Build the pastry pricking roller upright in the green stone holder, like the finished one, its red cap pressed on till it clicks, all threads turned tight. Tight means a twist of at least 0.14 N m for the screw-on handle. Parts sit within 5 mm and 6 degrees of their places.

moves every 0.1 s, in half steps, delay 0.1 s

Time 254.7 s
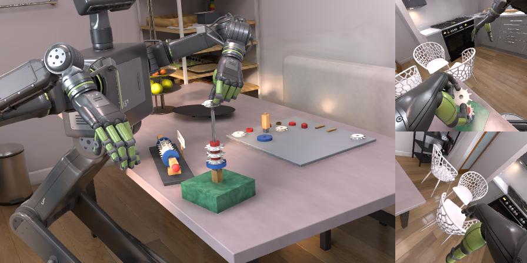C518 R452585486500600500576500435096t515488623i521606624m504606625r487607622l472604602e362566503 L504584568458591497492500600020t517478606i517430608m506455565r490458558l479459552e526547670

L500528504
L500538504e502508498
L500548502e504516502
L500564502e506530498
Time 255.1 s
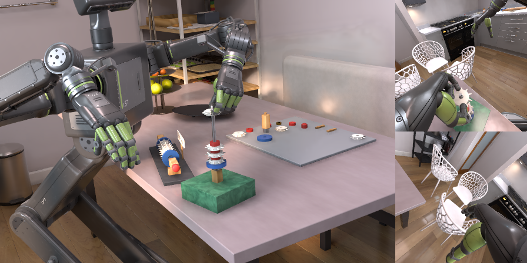C518 R452585486500600500576500436096t515488623i521606624m504606625r487607622l472604602e362566503 L503591568458591497492500600020t517478606i517430608m506455565r490458558l479459552e527549670

L500574504e506536496
L500562502
L500540502
L500524502
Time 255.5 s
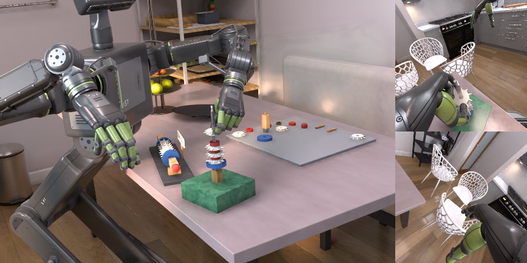C518 R452585486500600500576500435096t515488623i521606624m504606625r487607622l472604602e362566503 L503605568457590497492500600020t517478606i517430608m506455565r490458558l479459552e528556669

L498516504t500499500
L500510504i500502500
L500504502t500501500i500499500
Lt500503500i500496500
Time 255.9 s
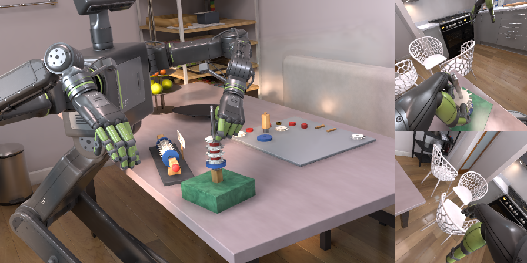C518 R452585486500600500576500435096t515488623i521606624m504606625r487607622l472604602e362566503 L503609568458590497492500600020t517478607i517430608m506455565r490458558l479459552e528558669

L500500502t499505500i500495500
Lt499507501i499492500m500501504r500500503l500502502
Lt499504500i499495499m500501507r500500504l501502503
Li499497500m500501507r500501503l500501505
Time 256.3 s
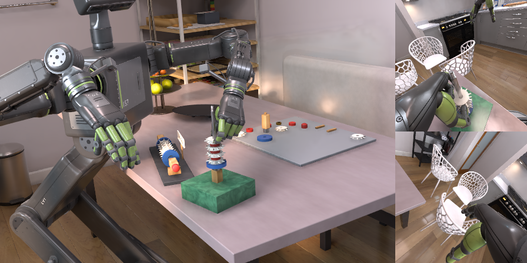C518 R452585486500600500576500435096t515488623i521606624m504606625r487607622l472604602e362566503 L503610568458591497492500600028t516483607i517424608m506456566r490458558l479459553e528558669

L500496502m500500505r500500502l500500504
L500492502r500500502
L506486502r499500503l500500502
L520474503m500500501
